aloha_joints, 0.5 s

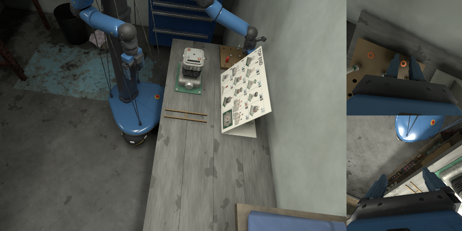R joints 3 -40 143 0 -98 -3, 217 -222 192, 10 0 -99, 0 100 0, 94. L joints 17 30 44 -11 -57 -147, 616 420 48, 24 24 -94, 71 -71 0, 28. Torso joints 835. Base. Camera 774 -759 1046, -25 45 -86, 80 59 8
[0.301, 0.516, 0.772, -0.193, -0.987, -2.574, 0.30, 0.055, -0.692, 2.499, 0.006, -1.704, -0.053, 1.00, 0.835, 0.000, 0.000, 0.000]

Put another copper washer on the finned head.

[0.302, 0.536, 0.706, -0.199, -0.939, -2.564, 0.00, 0.053, -0.691, 2.499, 0.006, -1.706, -0.051, 1.00, 0.835, 0.000, 0.000, 0.000]
